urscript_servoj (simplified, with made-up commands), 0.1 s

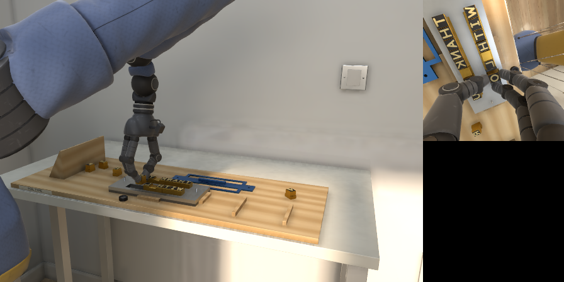R joints 121 25 -123 119 -61 25 17, 601 -83 73, -18 -2 -98, -94 29 17, 9, tips 0 -18 176, 15 19 178, -15 7 176. Torso joints 628. Base. Camera -233 -723 447, 87 42 -26, 44 -90 1
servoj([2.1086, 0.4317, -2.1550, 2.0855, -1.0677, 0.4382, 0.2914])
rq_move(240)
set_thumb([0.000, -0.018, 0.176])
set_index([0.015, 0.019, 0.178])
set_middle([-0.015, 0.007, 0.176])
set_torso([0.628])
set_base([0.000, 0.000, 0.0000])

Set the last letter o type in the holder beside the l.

servoj([2.1062, 0.4295, -2.1561, 2.0849, -1.0690, 0.4366, 0.2910])
rq_move(255)
set_thumb([0.000, -0.015, 0.175])
set_index([0.015, 0.014, 0.176])
set_middle([-0.015, 0.007, 0.177])
